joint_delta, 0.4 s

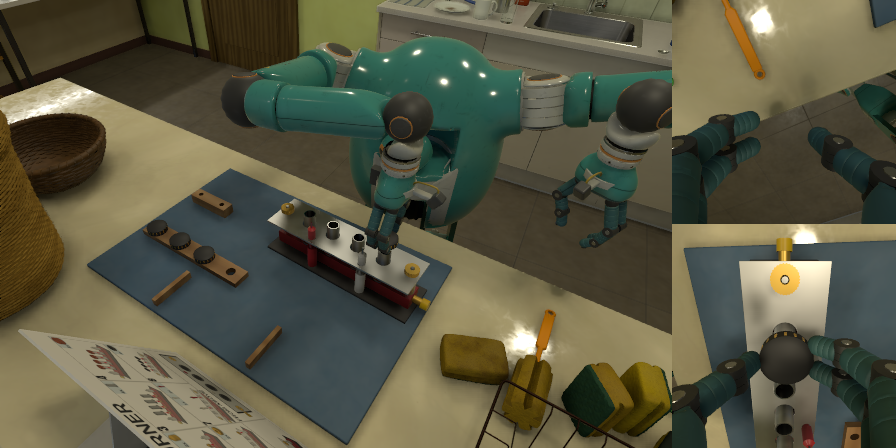R joints 107 38 -65 98 -79 99 -82, 415 -3 159, 0 -1 -100, 97 -24 0, 36, tips 0 -26 145, 12 26 146, -12 27 147. L joints 114 102 -81 129 -63 93 -78, 318 313 190, -1 0 -100, -64 -77 1, 37, tips 0 28 146, 12 -27 147, -12 -26 146. Torso joints 468. Base. Camera 970 66 683, -71 -21 -67, -31 95 2

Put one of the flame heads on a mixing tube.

R491500495507492492503485t500511497i500492498m500490498 L500500500500500500500499t500500500i500500499m500500500 B500500500
